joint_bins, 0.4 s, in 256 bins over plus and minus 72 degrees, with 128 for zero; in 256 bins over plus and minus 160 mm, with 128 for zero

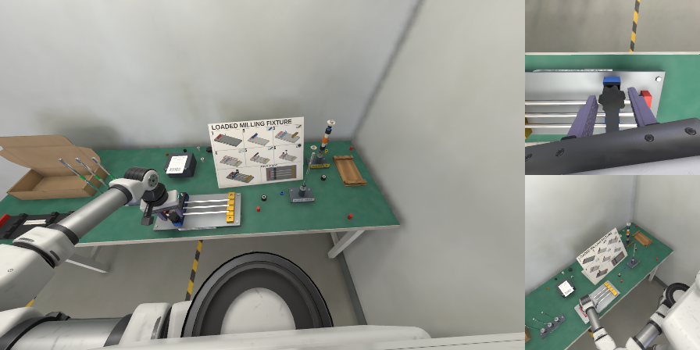R joints -96 97 108 110 89 71 154, 574 321 85, 0 0 -100, -23 97 0, 46. Torso joints 669. Base. Head -3 50. Camera 247 -4 696, 64 -3 -77, -5 -100 0

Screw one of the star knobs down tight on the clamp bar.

128 128 128 128 128 128 44 107 127 128 128 128 128 128
